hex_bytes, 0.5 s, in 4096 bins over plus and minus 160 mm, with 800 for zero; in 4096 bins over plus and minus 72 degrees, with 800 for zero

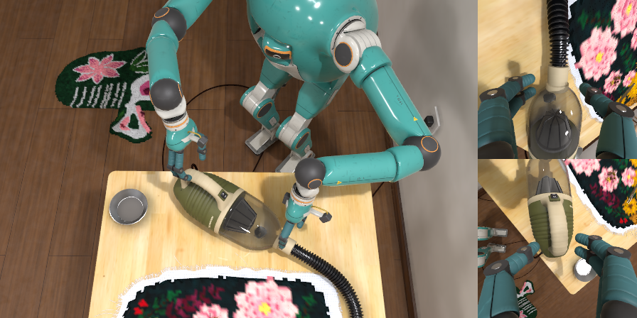R -120 1128 520, 19 93 -31, -56 -16 -81, 55, tips 0 -37 145, 12 35 146, -12 35 146. L 131 1235 373, -13 94 -32, -49 -34 -80, 69, tips 0 44 146, 12 -42 147, -12 -42 147. Camera 1354, 0 90 43, 100 0 0

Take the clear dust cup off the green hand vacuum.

814829A147F580D7FEBBD8008477F48007CB7F48007CB7F47F781DA387F280180D97C8007CF7F48008257F48008257F4
